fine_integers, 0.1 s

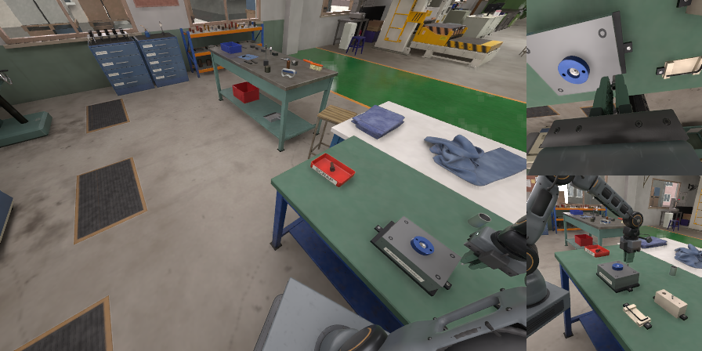R 431 -242 156, 0 0 -100, -46 -89 0, 8. Base. Camera 10 204 684, 60 32 -73, 47 -88 0
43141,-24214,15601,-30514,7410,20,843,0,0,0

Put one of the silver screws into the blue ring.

45018,-20723,14995,-30468,7400,5,18,-5,0,-2
